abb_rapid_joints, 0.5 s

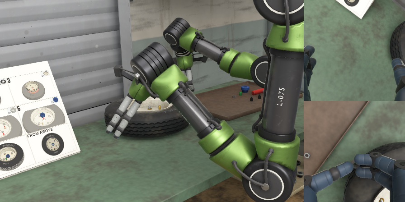R joints -14 42 72 -37 -101 -128, 681 -139 92, -16 -4 -99, -61 79 6, 2, tips 0 -11 129, 12 8 130, -12 9 130. L joints 24 -2 140 48 -93 106, 500 297 152, 58 10 -81, 43 -88 20, 126, tips 0 75 146, 12 -74 146, -12 -74 146. Torso joints 587. Base. Camera -339 933 505, 72 -63 -29, -66 -75 -4
T_ROB_R: MoveAbsJ [-13.9,42.0,71.6,-37.0,-101.4,-128.2], vmax, fine, tool0;
T_ROB_R: g_MoveTo 2.2;
T_ROB_R: Set_thumb [0.0,-10.8,129.0];
T_ROB_R: Set_index [11.5,8.5,130.3];
T_ROB_R: Set_middle [-11.5,8.6,130.2];
T_ROB_L: MoveAbsJ [24.3,-2.3,139.8,48.0,-93.0,105.6], vmax, fine, tool0;
T_ROB_L: g_MoveTo 126.1;
T_ROB_L: Set_thumb [0.0,74.8,145.6];
T_ROB_L: Set_index [11.5,-74.1,146.4];
T_ROB_L: Set_middle [-11.5,-73.9,146.5];
Set_torso [587.3];
Set_base [0.0,0.0,0.0];

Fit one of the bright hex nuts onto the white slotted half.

T_ROB_R: MoveAbsJ [-25.2,55.6,43.1,-34.4,-95.8,-117.9], vmax, fine, tool0;
T_ROB_R: g_MoveTo 0.2;
T_ROB_R: Set_thumb [0.0,-9.8,128.5];
T_ROB_R: Set_index [11.5,7.4,129.5];
T_ROB_R: Set_middle [-11.5,7.8,129.3];
T_ROB_L: MoveAbsJ [24.3,-2.3,139.8,48.1,-93.1,105.6], vmax, fine, tool0;
T_ROB_L: Set_thumb [0.0,74.1,145.9];
T_ROB_L: Set_index [11.5,-73.7,146.3];
T_ROB_L: Set_middle [-11.5,-73.4,146.8];
